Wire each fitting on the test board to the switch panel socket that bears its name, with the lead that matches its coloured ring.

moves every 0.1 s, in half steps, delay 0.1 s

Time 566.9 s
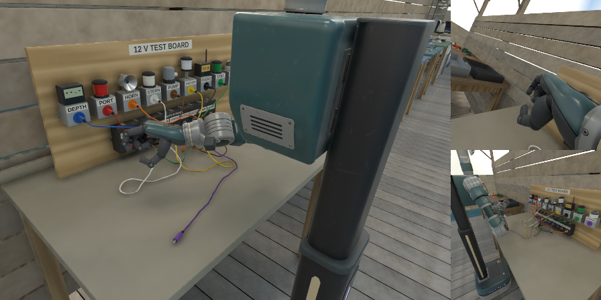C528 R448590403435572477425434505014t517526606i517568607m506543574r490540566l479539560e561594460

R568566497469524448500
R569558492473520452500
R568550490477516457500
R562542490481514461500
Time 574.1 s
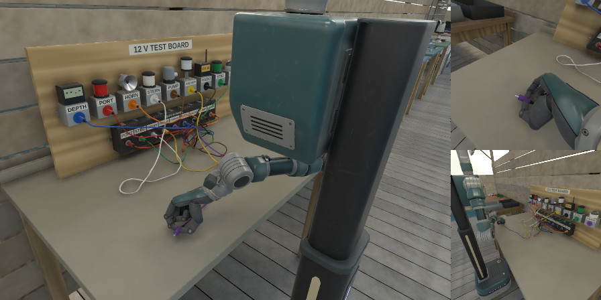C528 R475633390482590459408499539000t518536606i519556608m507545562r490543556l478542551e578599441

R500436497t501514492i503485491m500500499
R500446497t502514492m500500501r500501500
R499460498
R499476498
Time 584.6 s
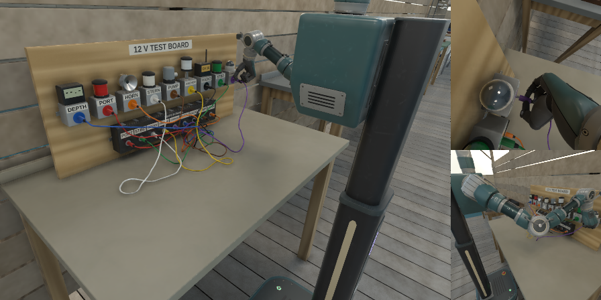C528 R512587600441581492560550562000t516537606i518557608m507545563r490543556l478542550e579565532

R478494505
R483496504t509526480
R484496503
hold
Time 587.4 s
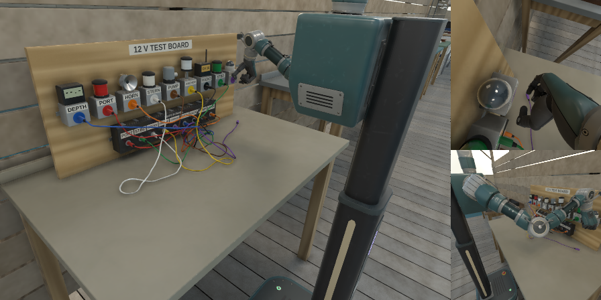C528 R514587598442581492560550562017t517524606i518569608m507543574r490540566l479539558e581566532

R569498439i500499500l500500501
R573498438
R571498438
R566498442t500501500i500499499e576512475
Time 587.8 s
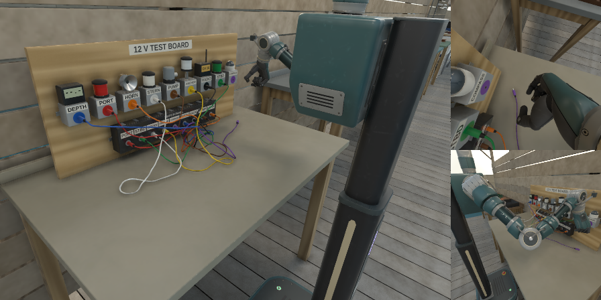C528 R529586586441581492560550562016t517525606i518569608m507543574r490540566l479539559e596572527

R557498449e580496483
R544498463e572482492
R528498474e551480496
R512500487e527488498
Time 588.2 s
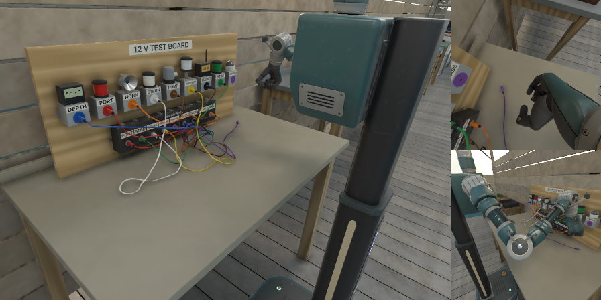C528 R540586577441581492560550562015t517526606i518568607m507543574r490540566l479539559e612573523

hold
hold
hold
hold
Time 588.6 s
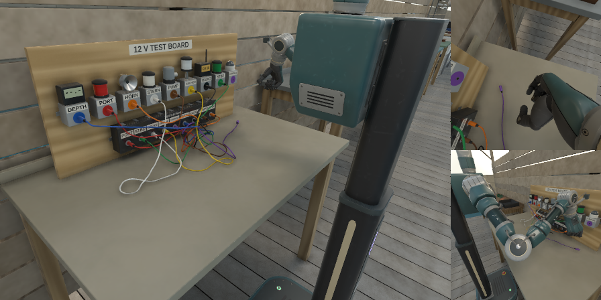C528 R540587577441581491560550562015t517526606i518568607m507543574r490540566l479539559e616571523

hold
R502496496
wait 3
R493512498505494496500t500504500i500496500
R486528499509488495500
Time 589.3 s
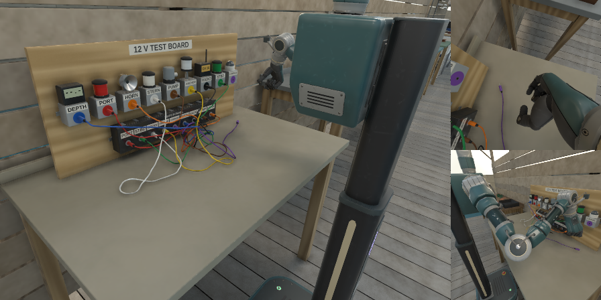C528 R541586576441581491560550562015t517526606i518568607m507543574r490540566l479539559e616571523

R480546501514480491500t500504500i500496500
R476558502517476489500i500496500
R474564501519474489500t500502500i500496500
R474564501518474490500t500502500
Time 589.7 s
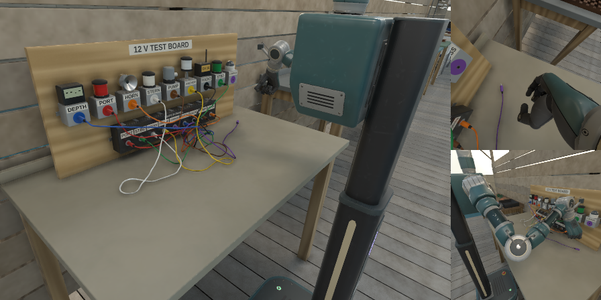C528 R537595577448585491554541574008t517530606i518563607m507543574r490540566l479539559e616573522

R476562502519474492500t500503500
R474562503520472493500t500500499i500498499
R474564501520472493500t501507496i501492496m500500498r500500498l500500498
R474564501522474495500t500501500i500499500m499500500r500499500l501500500e501510489
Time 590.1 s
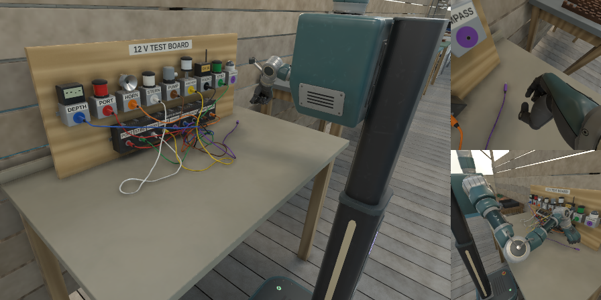C528 R532608578454588493542529586004t517533606i518560607m507543574r490540566l479539559e616575519

R473562502522474495500t501506498i501495498m500500499r500500498l500500499
R473560505523474496500t500498502i499504502m500500501r500500501l500500501
R466550516521474498500i499503502
R457542526520474499500
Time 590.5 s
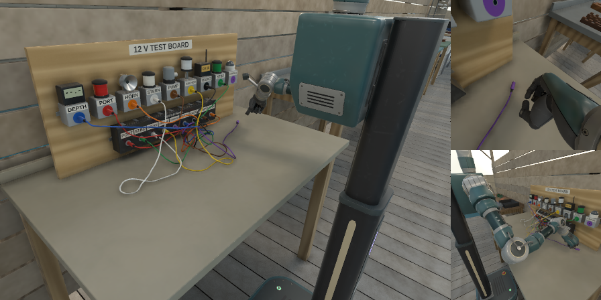C528 R526623579459591498522511597000t518537604i519556606m507543573r490540565l478539558e615578517

R447534539516480500500
R444534542511488501500
R456534535
R474534519
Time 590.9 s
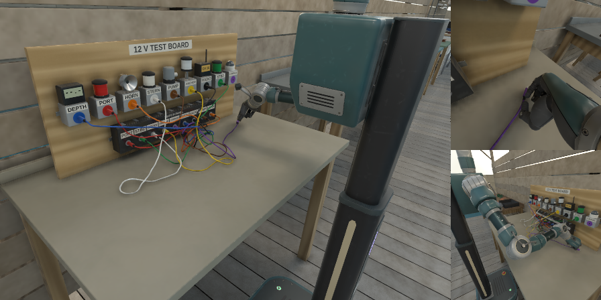C528 R515632587460591502507500600002t518534606i518559608m507543574r490540566l478539559e605581517

R491530508
R498526501500500500500
R500514497
hold
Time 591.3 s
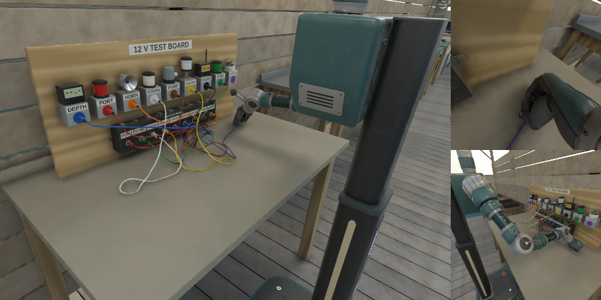C528 R512638590459591503506500600002t518534606i518559608m507543574r490540566l478539559e599583517

hold
hold
R511502491
R524502482e530496498
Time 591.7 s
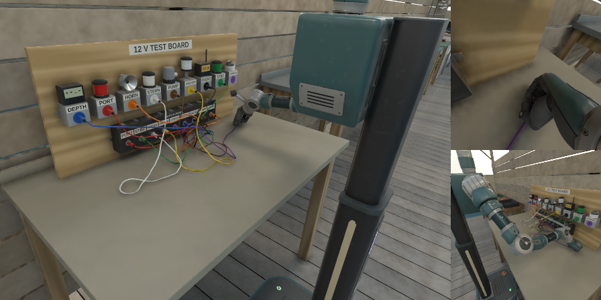C528 R512639590459591503506499600002t518534606i518559608m506543574r490540566l478539559e598583517

R542500472m499500500
R555500466
R561500464
R561500464
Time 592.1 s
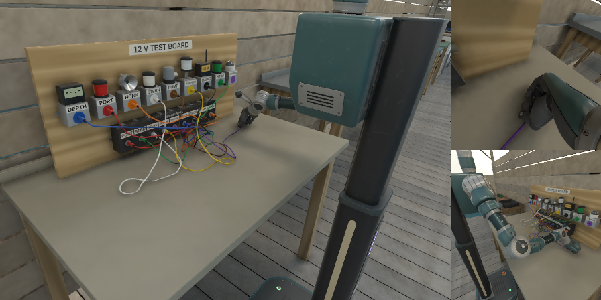C528 R519639586459591503506499600002t518534606i518559608m506543574r490540566l478539559e608582515

R560500463
R560500463e565480487
R560500463e565476487
R557500465m500500501e561474485
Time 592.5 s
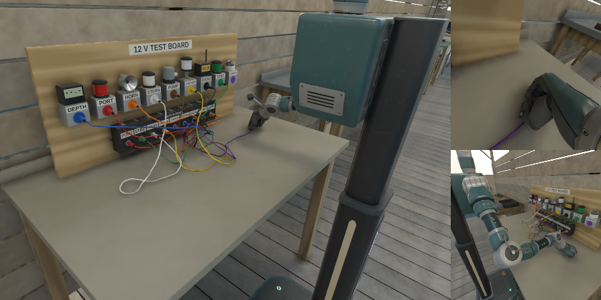C528 R532639579459591503506500600002t518534606i518559608m506543574r490540566l478539559e622580512

R549500469e550476484
R539496475t500497500i500503500e539478488
R521478485t500492502i499509500m501500500e527478501
R503460495500502500500i499508500e516480510
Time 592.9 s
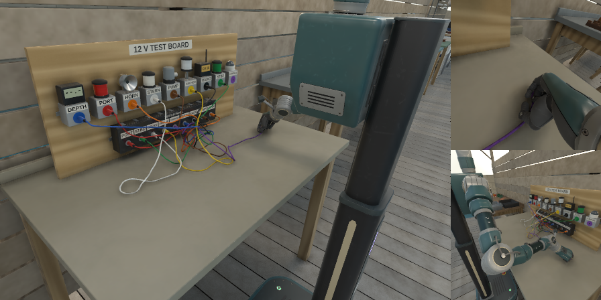C528 R542639573459591503506500600003t518533606i518560608m506543575r490540566l478539559e632575509

R497458500500514500500t499495500m500500499e501496504
R497468497500528500500e488518492
R499478493501534502500
R501486492501536502500
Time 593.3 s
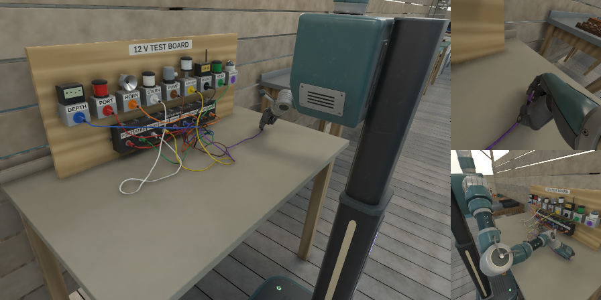C528 R543632573460591507516500599014t517526607i517568608m506543574r490540566l478539559e633575509

R501490492500536500500
R502490490500536500500
R504494489501536502500
R504496486501536502500
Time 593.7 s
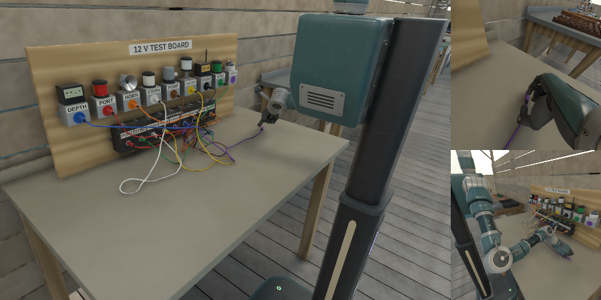C528 R543629572462591517541500591014t517526607i517568608m506543574r490540566l478539559e627583504

R506498485500536500500e464528486
R504498486500536500500e461524488
R504500486500536500500e460524487
R503500485500536500500e457524486
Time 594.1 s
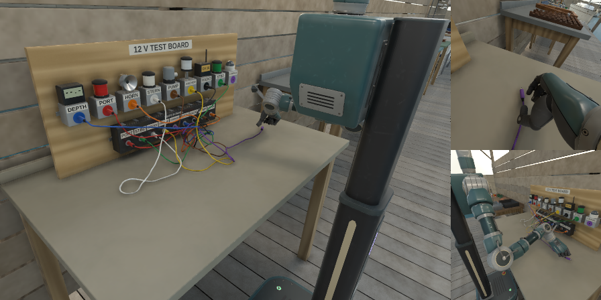C528 R544629570467590527564500577014t517526607i517568608m506543574r490540566l478539559e619589501

R504502486500536500500e457522486
R504500486501536502500e457520489
R504500486503538500500e455518491
R504500486502538499500
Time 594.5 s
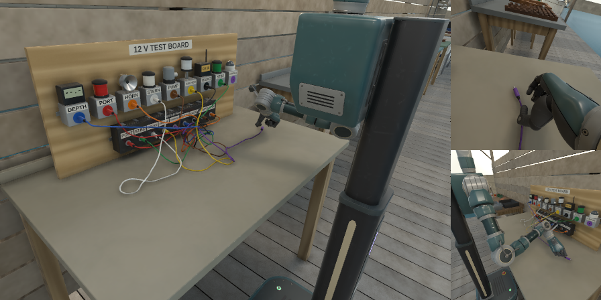C528 R545629568475590536582500558014t517526607i517568608m506543574r490540566l478539559e610594498

R502498487500536500500
R504500486500534500500
R504500489500530500500
R502500490502524499500
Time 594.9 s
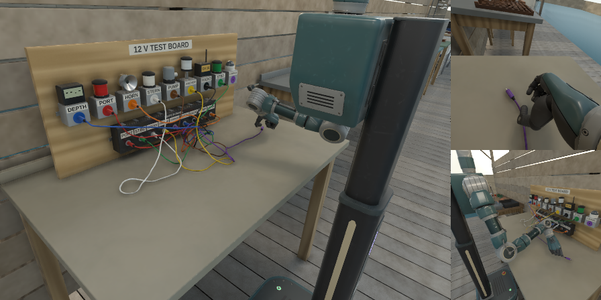C528 R547629566485590542594500534014t517526607i517568608m506543574r490540566l478539559e601597495

R500498494502514499500
hold
R502498499
hold
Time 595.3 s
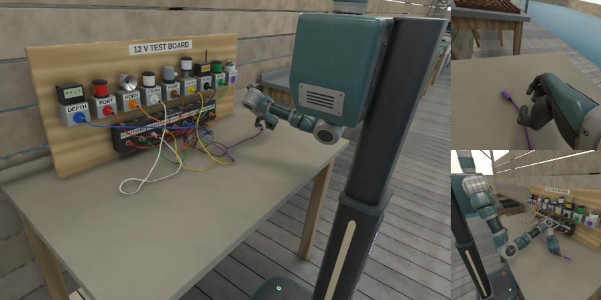C528 R547629565490589544597499523014t517526607i517568608m506543574r490540566l478539559e596598495

R500500500
R499502508500506500500
R498506520501514502500
R496508527500522503500
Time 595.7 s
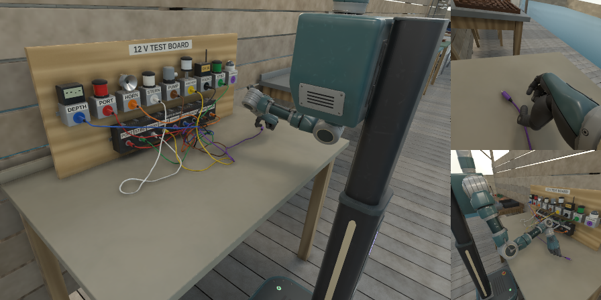C528 R547629566491589544598499522014t517526607i517568608m506543574r490540566l478539559e595598495

R496510532498526501500
R496510535500526500500
R498512535500526500500
R498520528500528500500
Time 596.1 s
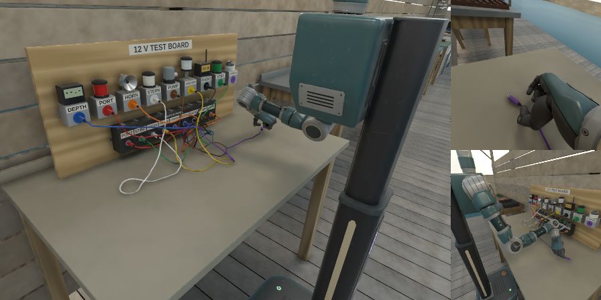C528 R547632573498589545600500504014t517526607i517568608m506543574r490540566l478539559e586596499

R497526521500526500500e440488509
R498528510500522500500e448494500
R498524501500516500500e462496495
R500516497e476498494
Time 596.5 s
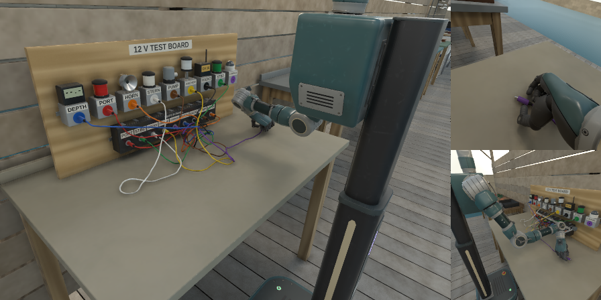C528 R546637578506590544599500486014t517526607i517568608m506543574r490540566l478539559e574594500

R499512496e485500492
R500506497
R500504497500500500500
hold
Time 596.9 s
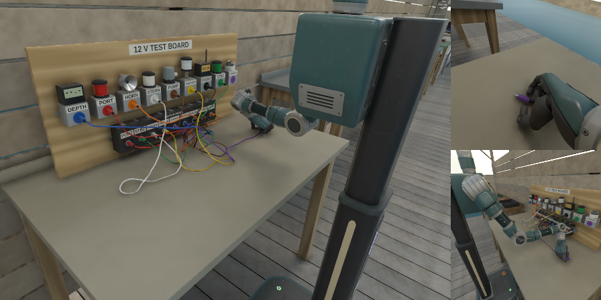C528 R546639578508589544598500482014t517526606i517568607m506543574r490540566l478539559e571594499

Rt500503500i500497500
Rt500505500i500495500
hold
Rt500503500i500496500
Ri500496500
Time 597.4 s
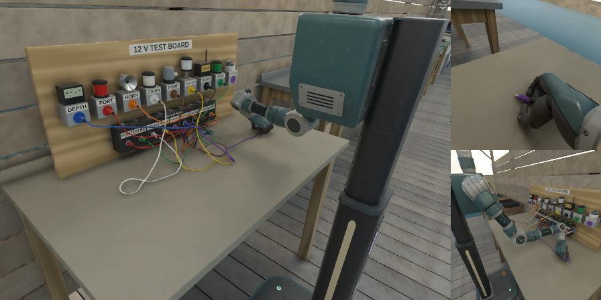C528 R546639578508589544598500482009t518530606i518564607m506543574r490540566l478539559e571594499

R500504497t500502501i501496501
Rt500502501i501496501
Rt500503501i501496501
Rt500504500i500495500
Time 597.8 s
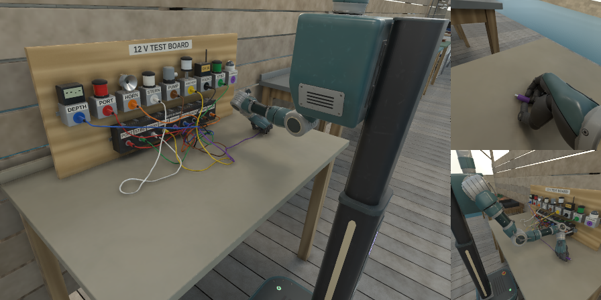C528 R546639578508589544598500482004t518532606i519560608m506543574r490540566l478539559e571594499

Ri500495500
Rt500501499i500498499
Rt500505497i501495497m500500498r500500498l501501498
Rt500509495i501492495m500500497r500500497
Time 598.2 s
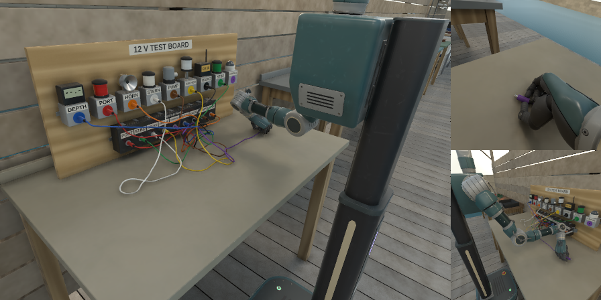C528 R546639579508589544598500482002t518533606i519557608m506543574r490540566l478539559e571594499

Rt500510495i501491495m500500497r500500497l501500497
Rt501510496i502490496m500500497r500500497l500500498
Rm500500497r500500497l500500498
Rm500500497r500500497l500500498
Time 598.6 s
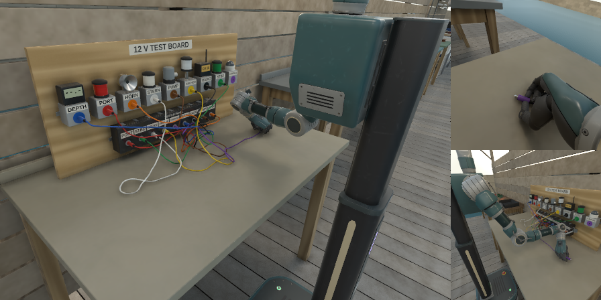C528 R546639579508589544598500482000t518535605i519556607m506543570r490540562l479540556e571594499

Rm500500497r500500497l501501498
hold
Rm500500497r500501497l500501498
hold
hold
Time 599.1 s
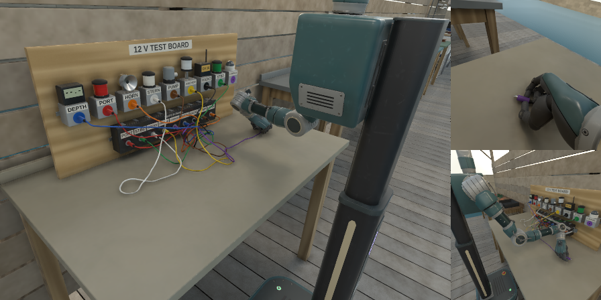C528 R546639578508589544598500482000t518535606i520556607m506544565r490540558l479541553e571594499

R500498497t502517490i502484489m500501499r499502499
R500488497t504526482i505476480
R502466499t504527481i505475479m500501499l500501499
R502440499t503524484i505477483m500501498r500501498l500501498
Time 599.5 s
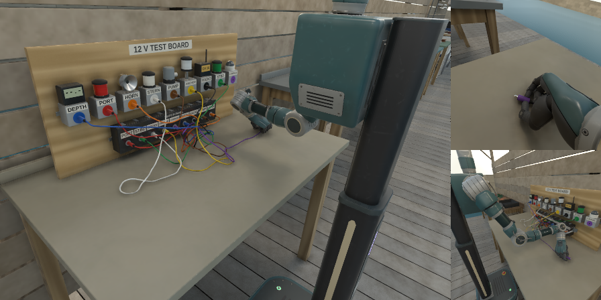C528 R546638578508590544598500482000t518535605i519556607m506544564r490542557l479541552e571594499

R500412497t503520489i505480487m500501497e497496505
R500396497501498502500t502516492i503484490r500501498l500501498e476496494
R502398499499484508500e490504488
R502412499499466517500t502519489i504481487m500500501r500501500l500500501
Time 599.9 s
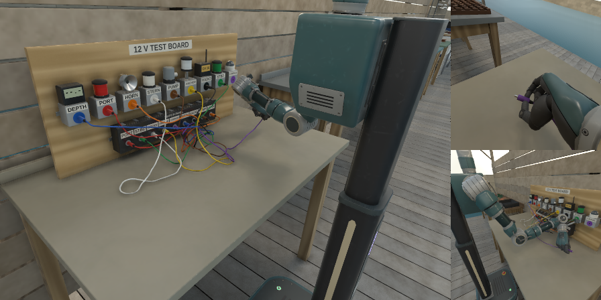C528 R546620578506590544599502484001t518535606i519556608m506546561r490543555l478543550e570594499

R498424501498456520500t503522486i504479484r500500501l500499501
R495432504497454521500e523504499
R488436505495452522500t503518489i503483488m500500499r500500499l500500499e508500501
R483438504492452522500t503514492i503485491m500500499e491496502
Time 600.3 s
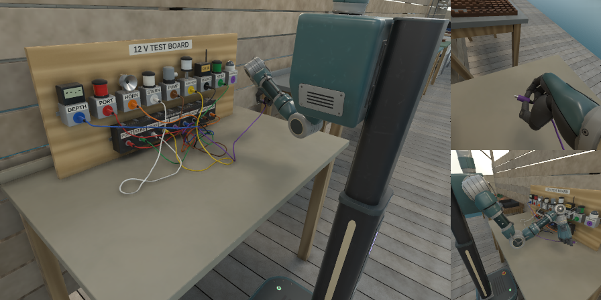C528 R545604579479590539598516515001t517535606i519556608m506546562r490543555l478542551e574595498

R478440508491454521500m501500500r499500500l501500500e487488516
R473446512488454520500m500500501r500500501
R467452520487452519500
R462460527487452519500t502516491i504484489
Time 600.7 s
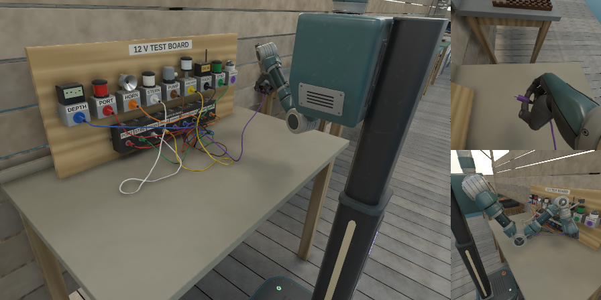C528 R539593580458588523586531541001t518535606i519556608m507545562r490543555l478542550e572593501

R457472533486454517500
R453484537484456516500t502519489i504482487
R445494544488464510500t503522486i505479484
R442502549492476506500t504525484i506477482
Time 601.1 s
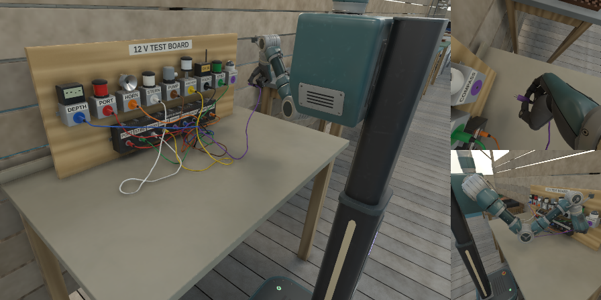C528 R528587587444582493561547564001t518535606i519556608m506546562r490543556l478542550e568586511

R448504541t504527481i506475479
R459504529500498503500t504529478i507473476
R479502512501500502500
R494500502t504526482i506475479
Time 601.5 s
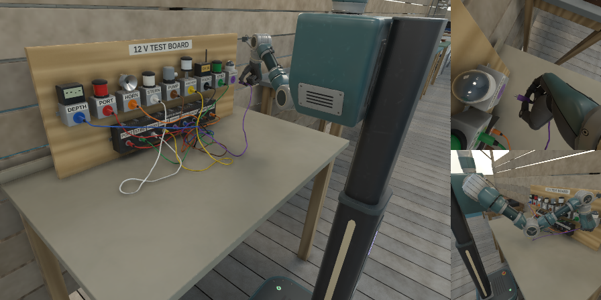C528 R518588596442581486554550567000t518536606i518557608m506546562r490543556l478542550e563577517

Rt503522486i505477483m500500498r499501498l500501499
Rt503518489i505480486m500501498
Rt502514492i503484489
Ri503485490m500500501r500500501
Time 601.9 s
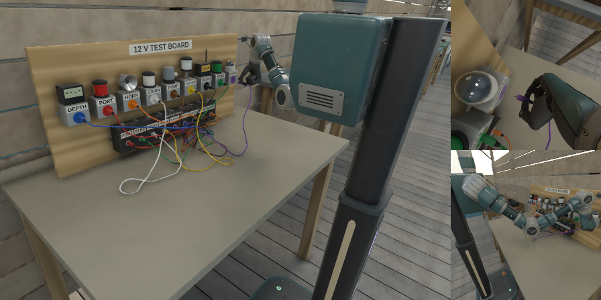C528 R518588596442581486555550567000t518536606i519556608m506546561r490544554l478543550e562577518

hold
Rl501499501
hold
R496496498
R491492502501504502500
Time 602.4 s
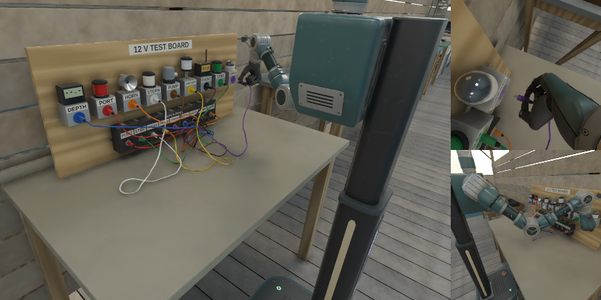C528 R518589596442581487555550567001t518535606i519556608m506546562r490544555l478542550e562577518

R485490504503506503500
R484492506504506505500
R485494507
R490496506504504502500
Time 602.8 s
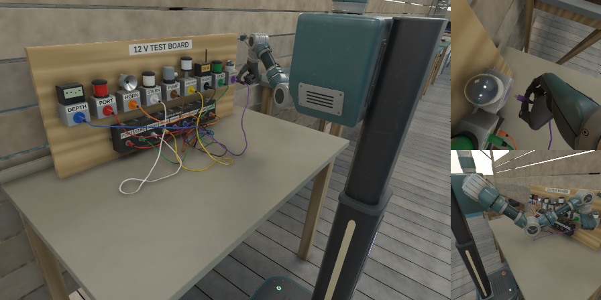C528 R515587597440580490556550566001t518535606i519556608m506546562r490544555l478542550e560576518

R491496505
R493498501
R493498501
R496498501
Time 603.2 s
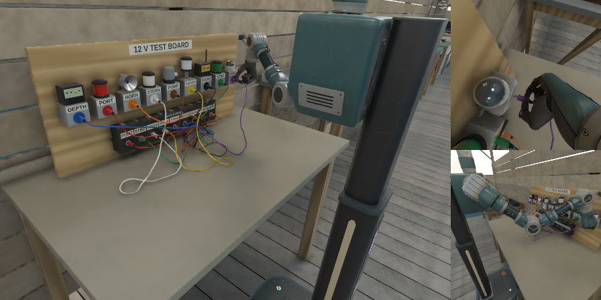C528 R513587599440579492557550566001t518535606i519556608m506546562r490544555l478542550e559575518

R496496501
R496496501500502500500t503517491i504482487m500499501r500499500
Rt502515492i503483488
R496496501499502498500t503519489i504481486
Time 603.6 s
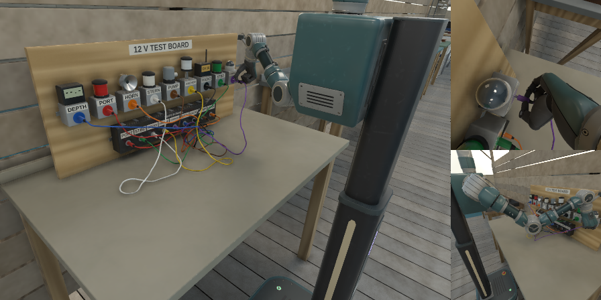C528 R513587600440579492557550565001t518535606i519556608m506546562r490543556l478542550e559574519

Rt504522486i505479483
Rt505524484i506476480
Rt505527481i507474477
Rt506529479i508473475
